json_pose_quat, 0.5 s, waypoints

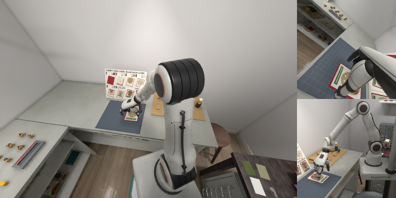R 525 145 863, 2 -2 -100, 41 91 -1, 89, tips 22 -11 176, 22 138 178, 9 62 105, -14 57 94, -30 55 85. Base. Camera 18 134 1566, 66 -20 -72, -29 -96 0
{"arm": {"position": [0.525, 0.145, 0.863], "rotation": [0.013, 0.211, 0.977, -0.008], "gripper": 0.089, "thumb": [0.022, -0.011, 0.176], "index": [0.022, 0.138, 0.178], "middle": [0.009, 0.062, 0.105], "ring": [-0.014, 0.057, 0.094], "little": [-0.030, 0.055, 0.085]}, "base": [0.000, 0.000, 0.000]}

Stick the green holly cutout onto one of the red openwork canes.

{"arm": {"position": [0.525, 0.091, 0.895], "rotation": [0.013, 0.285, 0.958, -0.004], "gripper": 0.054, "thumb": [0.022, 0.014, 0.177], "index": [0.022, 0.111, 0.175], "middle": [0.009, 0.062, 0.106]}}
